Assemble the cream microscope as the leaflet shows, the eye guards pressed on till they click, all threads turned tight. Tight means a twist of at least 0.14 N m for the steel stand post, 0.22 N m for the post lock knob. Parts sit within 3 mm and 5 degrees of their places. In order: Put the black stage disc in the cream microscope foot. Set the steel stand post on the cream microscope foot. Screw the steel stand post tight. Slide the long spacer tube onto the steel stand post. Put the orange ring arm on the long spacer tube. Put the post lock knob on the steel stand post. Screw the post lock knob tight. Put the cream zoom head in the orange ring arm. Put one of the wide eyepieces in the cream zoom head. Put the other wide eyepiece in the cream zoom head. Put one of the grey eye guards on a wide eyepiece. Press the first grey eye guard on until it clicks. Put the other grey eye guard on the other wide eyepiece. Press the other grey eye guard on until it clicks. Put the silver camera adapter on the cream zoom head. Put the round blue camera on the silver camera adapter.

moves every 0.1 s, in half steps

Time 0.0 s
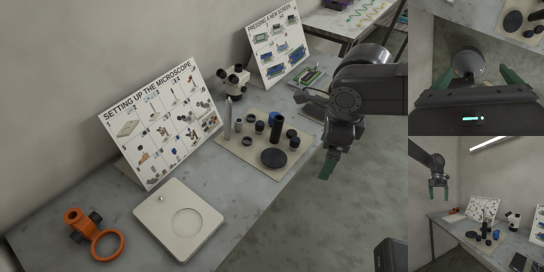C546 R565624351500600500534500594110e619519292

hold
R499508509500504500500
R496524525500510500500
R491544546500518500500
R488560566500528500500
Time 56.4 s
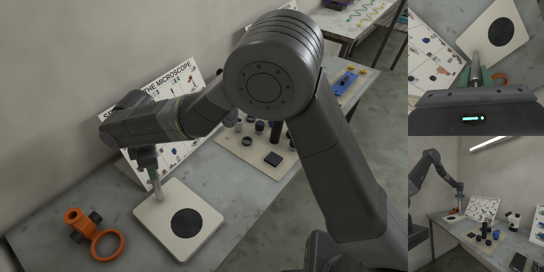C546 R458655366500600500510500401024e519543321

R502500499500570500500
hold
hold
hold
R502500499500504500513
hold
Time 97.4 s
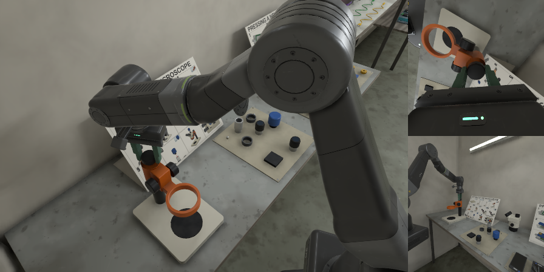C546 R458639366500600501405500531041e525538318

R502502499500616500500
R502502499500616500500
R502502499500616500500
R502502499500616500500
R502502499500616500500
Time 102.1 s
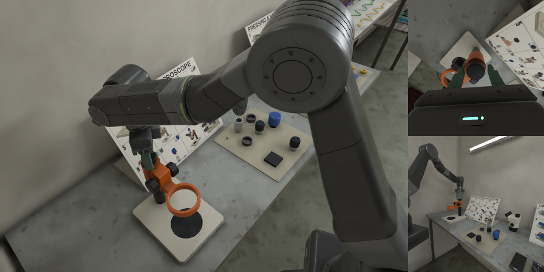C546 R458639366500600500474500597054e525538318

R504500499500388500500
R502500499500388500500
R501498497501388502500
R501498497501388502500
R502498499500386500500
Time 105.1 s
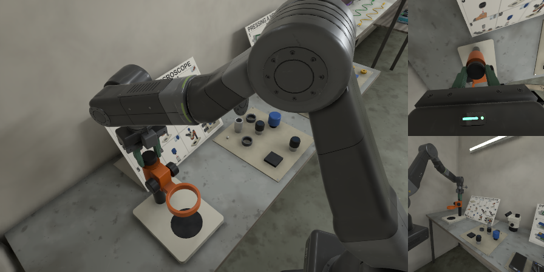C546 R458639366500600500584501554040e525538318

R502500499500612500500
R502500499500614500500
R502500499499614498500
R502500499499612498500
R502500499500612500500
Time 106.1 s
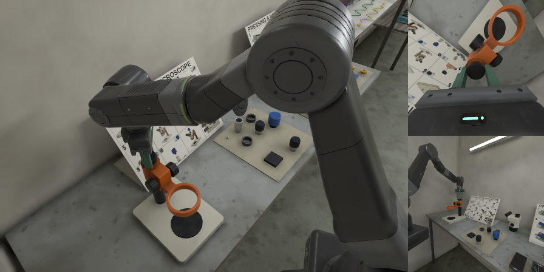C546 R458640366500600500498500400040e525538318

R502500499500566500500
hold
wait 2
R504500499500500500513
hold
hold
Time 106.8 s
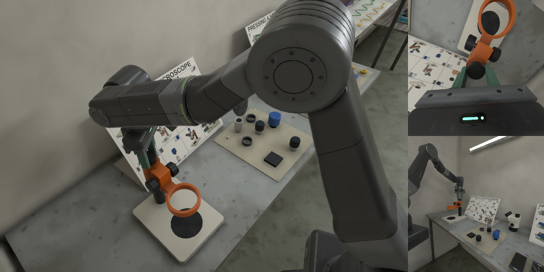C546 R458640366500600500479500402046e525538318

hold
hold
hold
R500498500500474500500
R500498500500428500500
R502498499500398500500
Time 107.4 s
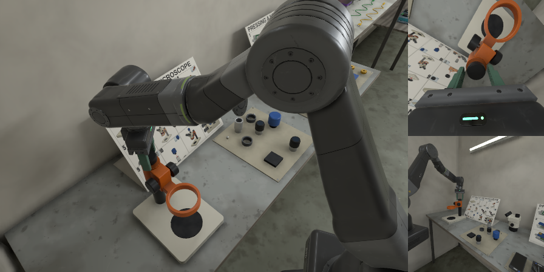C546 R458640366500600500505500400053e525538318

R504498499500390500500
R502498499500388500500
R501498497498386501500
R501498497498386501500
R502498499500388500500
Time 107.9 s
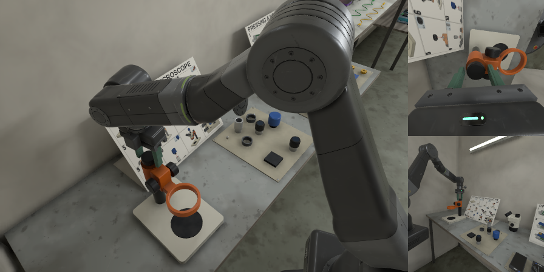C546 R458640366500600500590500457053e525538318

R502498499500388500500
R502500499500386500500
R502500499500386500500
R502498499500388500500
R502498499500388500500
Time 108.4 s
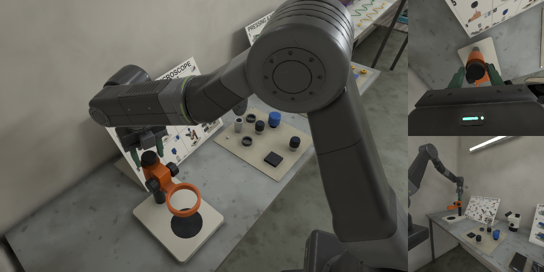C546 R458640366500600500580500560053e525538318

R502498499500388500500
R501498497500388500500
R501498497500386500500
R502500499500386500500
R502500499500388500500
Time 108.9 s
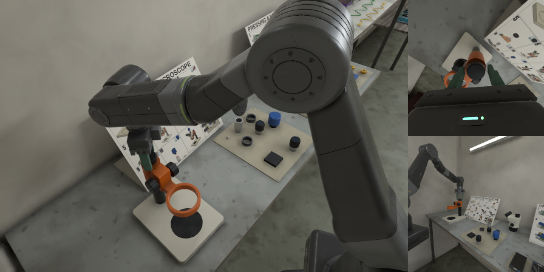C546 R458640366500600500485500599053e525538318

R502498499500388500500
R502498499500386500500
R502498499501386502500
R502498499501388502500
R502498499500388500500
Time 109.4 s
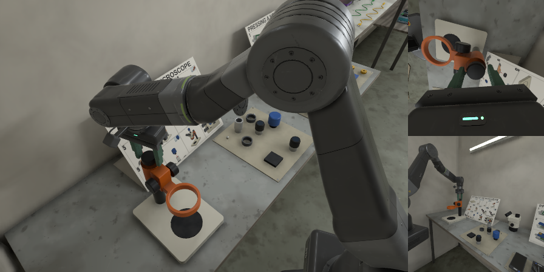C546 R458640366500600500406500533053e525538318

R501500497500388500500
R501500497500388500500
R502498499500386500500
R502498499500412500460
R502498499500460500460
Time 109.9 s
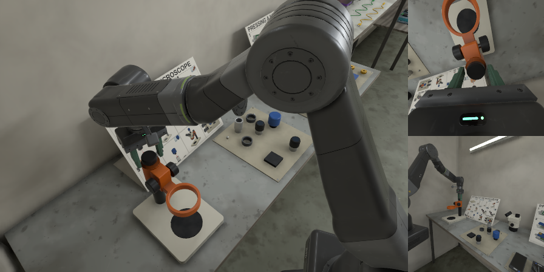C546 R458640366500600500422500438053e525538318

R502498499500490500460
hold
R502498499500502500460
R504498499500502500490
R504498499500526500490
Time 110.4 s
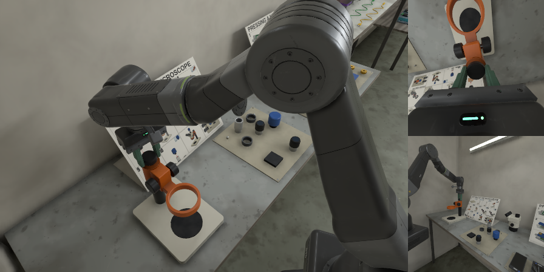C546 R458640366500600500424500435040e525538318

R502498499500572500490
R502498499500604500500
R502498499500612500500
R501498497500612500500
R501500497500612500500
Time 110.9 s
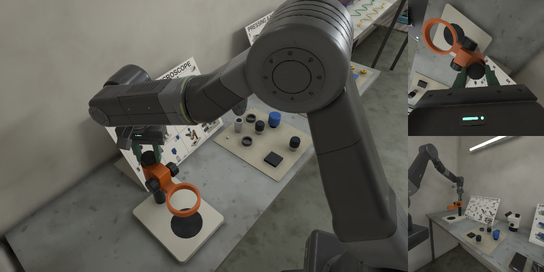C546 R458640366500600500402500519040e525538318

R502500499500612500500
R502500499500614500500
R502500499502614499500
R502500499502612499500
R502500499500612500500
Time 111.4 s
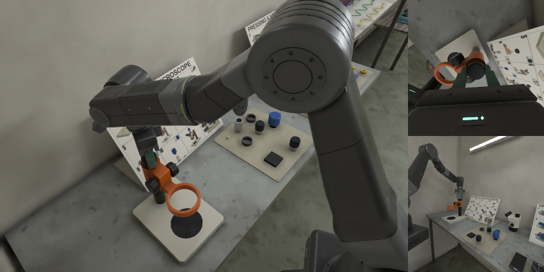C546 R458640366500600500470500595040e525538318

R502500499500614500500
R502500499500614500500
R500500500500612500500
R500500500500612500500
R502500499500614500500
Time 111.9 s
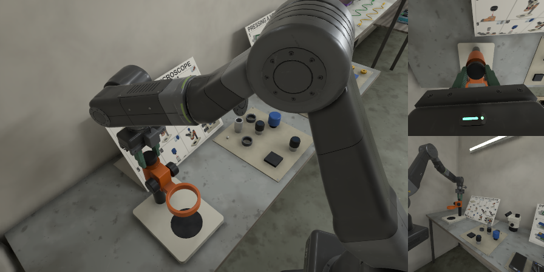C546 R458640366500600500570500571040e525538318

R502500499500614500500
R502500499500612500500
R502500499500612500500
R502500499500614500500
R503500501500614500500
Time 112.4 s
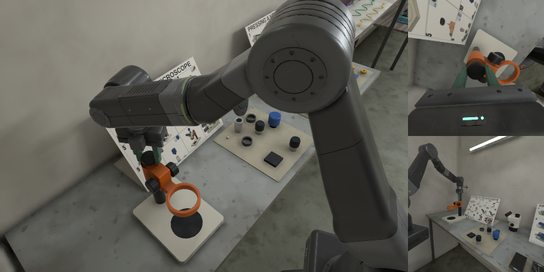C546 R458640366500600500596500471040e525538318

R503500501500612500500
R502500499499612498500
R502500499500614500500
R504500499500614500500
R502500499500612500500
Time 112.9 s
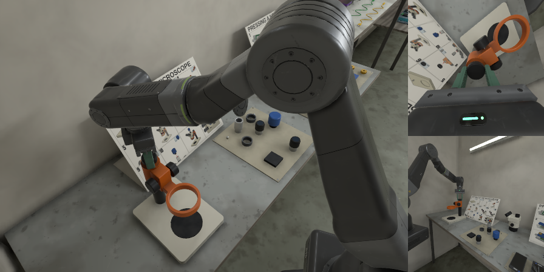C546 R458640366500600500519500402040e525538318

R502500499500588500500
R504500499500542500500
hold
hold
R504500499500500500514
hold
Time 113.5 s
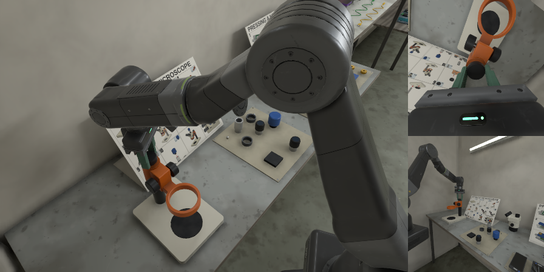C546 R458640366500600500479500402040e525538318

hold
hold
R502498499
hold
R500498500500492500500
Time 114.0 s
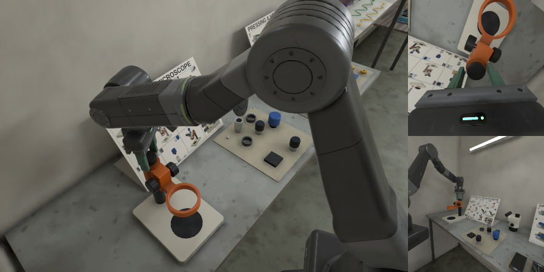C546 R458640366500600500480500402054e525538318

R502498499500452500500
R502498499500408500500
R502498499500390500500
R501498497500388500500
R501498497498388501500
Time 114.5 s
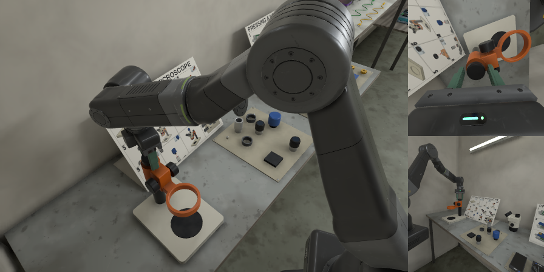C546 R458640366500600500564500423054e525538318

R502498499498386501500
R502500499500386500500
R502500499500388500500
R502498499500388500500
R502498499500386500500
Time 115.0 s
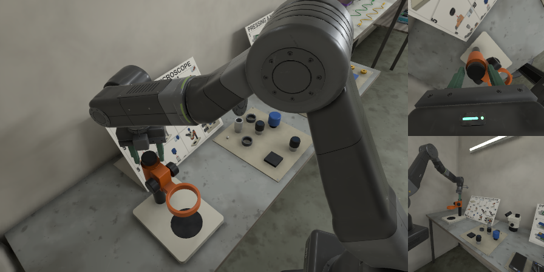C546 R458640366500600500598500520054e525538318

R502498499500386500500
R502500499500388500500
R502500499500388500500
R501498497500388500500
R501498497500388500500
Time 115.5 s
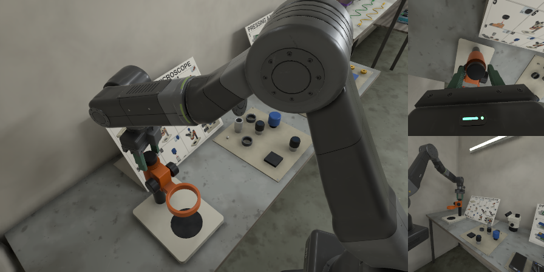C546 R458640366500600500528500596054e525538318

R502498499500386500500
R502498499500386500500
R502498499500388500500
R502498499500388500500
R502498499500386500500
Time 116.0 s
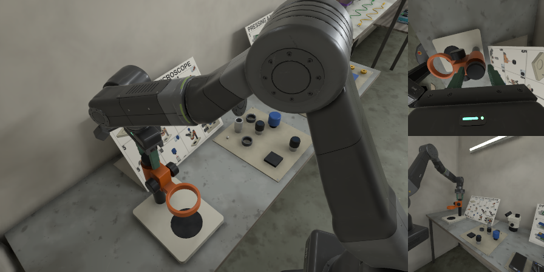C546 R458640366500600500428500569054e525538318

R502500499501386502500
R501500497501388502500
R501498497500388500500
R502498499500388500500
R502498499500388500500
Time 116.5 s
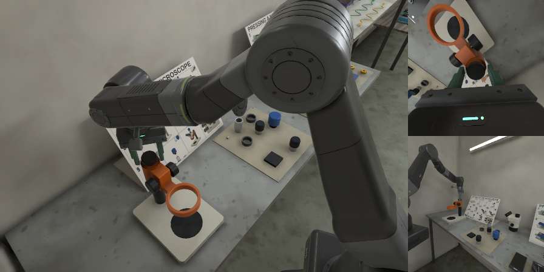C546 R458640366500600500405500469054e525538318

R502498499500394500460
R502498499500434500460
R502498499500478500460
hold
R502498499500500500460
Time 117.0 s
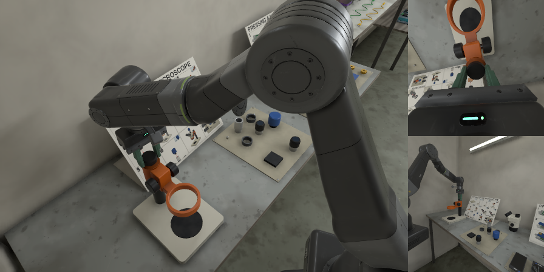C546 R458640366500600500425500434040e525538318

R502500499500500500490
R502500499500508500490
R502500499500550500490
R502500499500592500500
R502500499500610500500
R502500499500612500500
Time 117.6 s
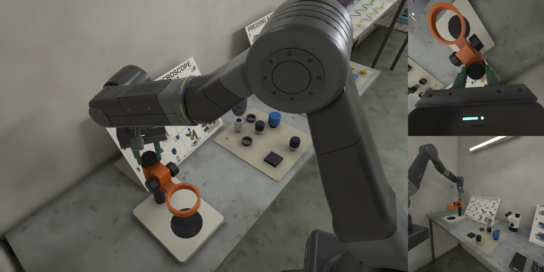C546 R458640366500600500401500486040e525538318

R502500499500612500500
R502500499500612500500
R502500499500614500500
R502500499500614500500
R502500499500612500500
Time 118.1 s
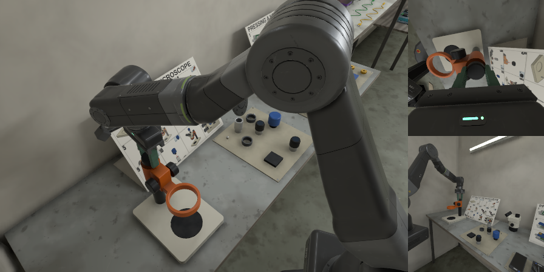C546 R458640366500600500442500581040e525538318

R502500499502612499500
R502500499502614499500
R502500499500614500500
R502500499500612500500
R502500499500612500500
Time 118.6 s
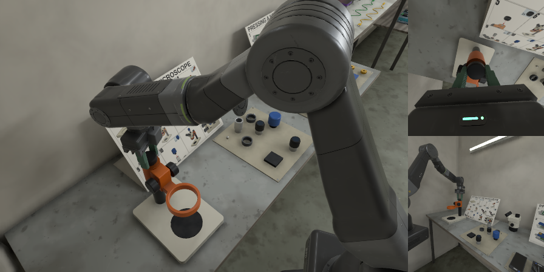C546 R458640366500600500544500590040e525538318

R502500499500614500500
R502500499500614500500
R502500499500612500500
R502500499500612500500
R502500499500614500500
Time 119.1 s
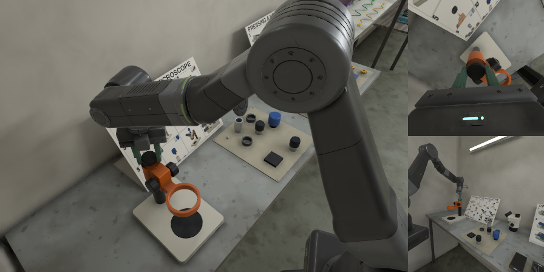C546 R458640366500600500600500503040e525538318

R502500499500614500500
R503500501499612498500
R503500501499612498500
R502500499500614500500
R502500499499614498500
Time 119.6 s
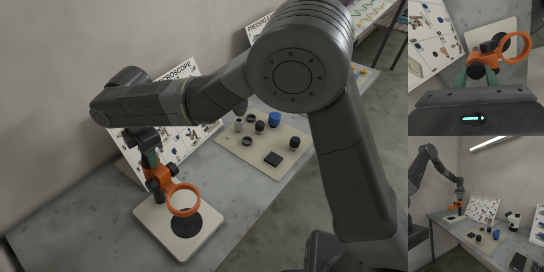C546 R458640366499600500549500413040e525538318

R502500499499612498500
R504500499500604500500
R504500499500566500500
hold
hold
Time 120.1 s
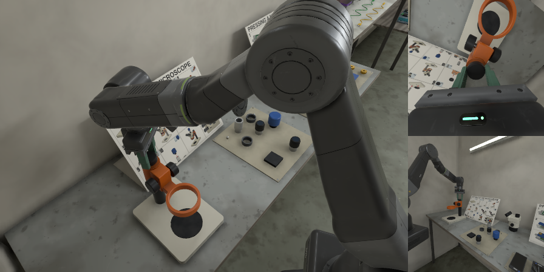C546 R458640366500600500480500402040e525538318

R502500499500500500500
hold
R502500499500500500514
hold
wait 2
R502498499500492500500
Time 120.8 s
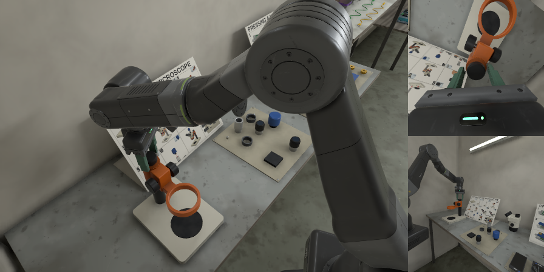C546 R458641366500600500479500402054e525538318

R502498499500452500500
R502498499500410500500
R502498499500390500500
R501498497500386500500
R501498497498388501500
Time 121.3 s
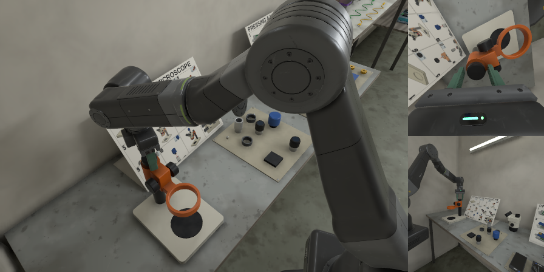C546 R458640366500600500556500417054e525538318

R502498499498388501500
R502498499500386500500
R502498499500386500500
R502498499500388500500
R502500499500388500500
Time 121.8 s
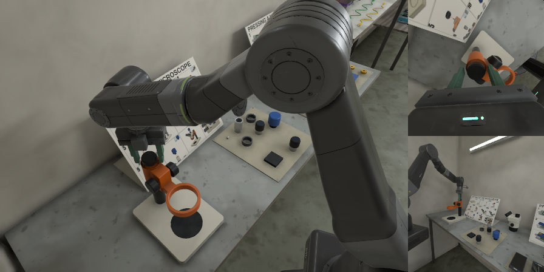C546 R458640366500600500600500510054e525538318

R501500497500388500500
R502498499500388500500
R502498499500386500500
R502498499500386500500
R501498497500388500500
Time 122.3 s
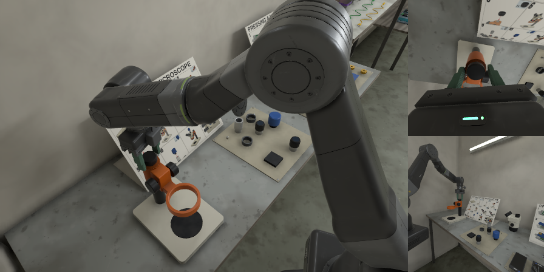C546 R458640366500600500538500593054e525538318

R502498499500388500500
R502498499500388500500
R502500499500388500500
R502500499500386500500
R502498499500386500500
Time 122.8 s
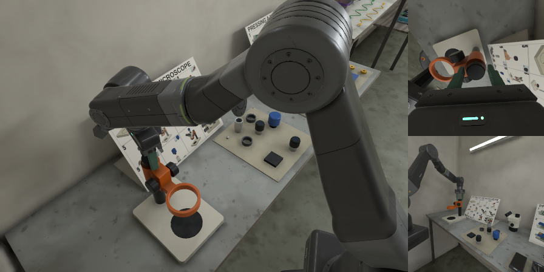C546 R458640366500600500436500577054e525538318

R502498499500388500500
R501498497500388500500
R501498497500388500500
R502498499500388500500
R504498499498386501500
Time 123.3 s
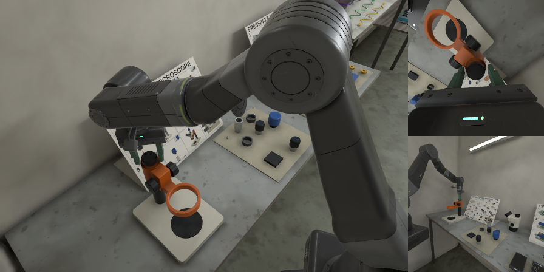C546 R458640366500600500402501480054e525538318

R504500499498394501460
R502498499501436502460
R502498499501478502460
R502498499500498500460
R502498499500502500490
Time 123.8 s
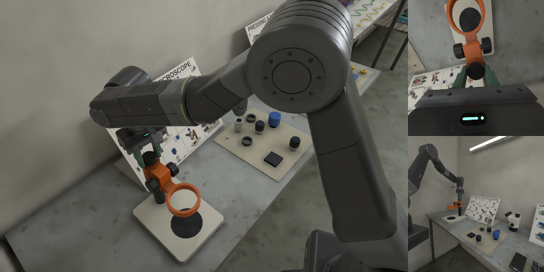C546 R458640366500600500424500434040e525538318

R502498499500500500490
R502498499500508500490
R502498499500548500500
R502498499500592500500
R502498499500610500500
